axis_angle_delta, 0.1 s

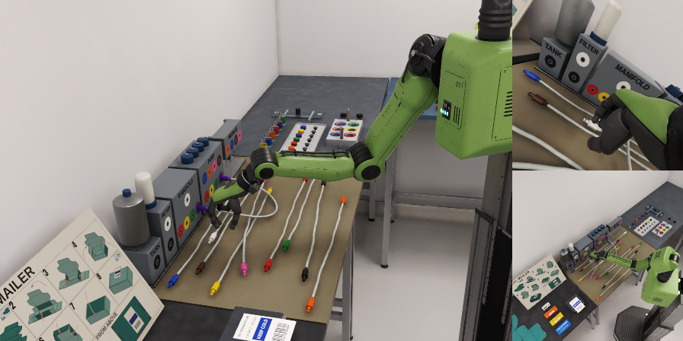R 584 -343 921, 8 -1 -100, 86 -51 7, 27, tips 15 26 125, 24 67 125, 6 68 125, -10 40 66. Base. Camera 787 977 1720, -20 -88 -43, -97 25 -6

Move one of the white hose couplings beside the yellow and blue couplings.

position: 0.1 -4.2 0.7; rotation: -0.18 -0.15 -0.97 5.1; gripper: 2.7; thumb: 0.0 0.0 0.0; index: 0.0 0.1 0.0; middle: 0.0 0.1 0.0; ring: 0.0 0.0 -0.1
base: 0.0 0.0 0.0
